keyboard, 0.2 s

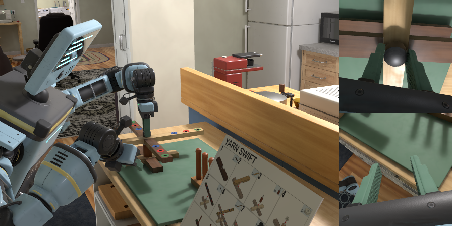R -126 506 1224, 31 65 70, 91 0 -41, 44. L -104 551 1652, 0 100 0, -19 0 98, 31. Base. Camera 682, -1 28 96, 100 3 0

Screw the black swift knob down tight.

L> r1 e26 x31
